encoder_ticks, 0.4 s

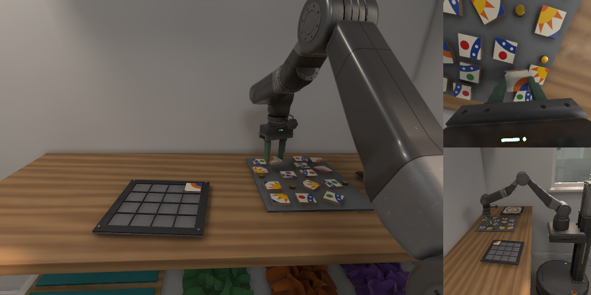R joints -8 57 52 0 71 -12, 723 29 61, 0 -1 -100, -35 94 -1, 47. Torso joints 456. Base. Camera -71 276 387, 94 -7 -34, -6 -100 3
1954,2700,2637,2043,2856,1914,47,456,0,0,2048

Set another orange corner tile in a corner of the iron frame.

1851,2675,2684,2047,2834,2075,38,456,0,0,2048
